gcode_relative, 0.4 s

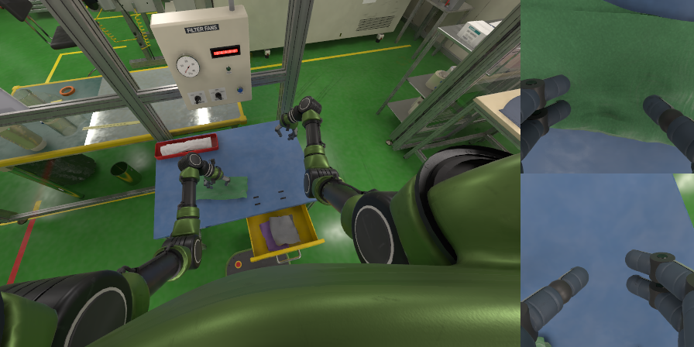R 678 -294 952, 9 0 -100, -42 -91 -4, 30, tips 0 -24 146, 12 23 147, -12 23 146. L 521 106 855, -1 0 -100, -15 -99 0, 59, tips 0 39 145, 12 -38 146, -12 -38 146. Base. Camera 97 -16 1709, 45 -11 -89, -23 -97 0

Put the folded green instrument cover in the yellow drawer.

T1 G91 G1 X0.0 Y0.0 Z0.0 A0.0 B0.0 C0.0 S30.0
T2 G91 G1 X2.0 Y-1.7 Z-27.2 A-0.1 B-0.4 C-0.6 S59.8
